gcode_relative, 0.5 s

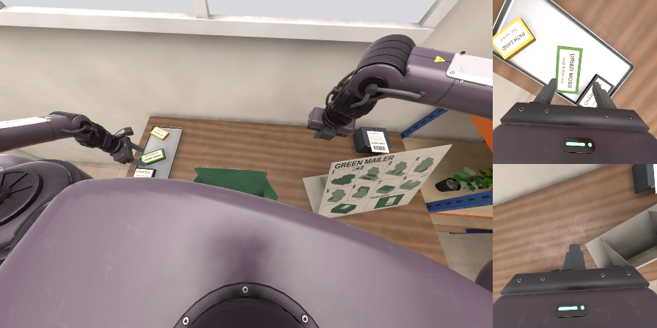R 484 -120 1099, 24 0 -97, 0 -100 0, 0. L 306 572 887, 17 -20 -97, -76 -65 0, 70. Base. Camera 117 19 1558, 39 12 -91, 28 -96 0

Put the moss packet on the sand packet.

T1 G91 G1 X-2.1 Y0.3 Z1.0 A0.0 B0.0 C0.0 S0.1
T2 G91 G1 X-1.7 Y0.3 Z0.4
M100 (base) 15.1 0.0 -0.7
